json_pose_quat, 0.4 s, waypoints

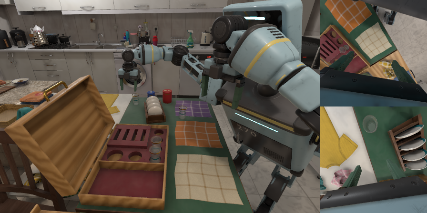R 371 -704 968, 6 -3 -100, -73 68 -6, 74. L 361 -57 1137, 0 0 -100, 0 100 0, 110. Base. Camera 827 260 1386, -52 -72 -46, -81 59 -1
{"right": {"position": [0.371, -0.704, 0.968], "rotation": [0.021, -0.401, 0.916, -0.025], "gripper": 0.074}, "left": {"position": [0.361, -0.057, 1.137], "rotation": [0.001, 0.000, -1.000, 0.001], "gripper": 0.110}, "base": [0.000, 0.000, 0.000]}

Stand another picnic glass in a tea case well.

{"right": {"position": [0.289, -0.780, 0.919], "rotation": [0.001, -0.418, 0.908, -0.002]}}
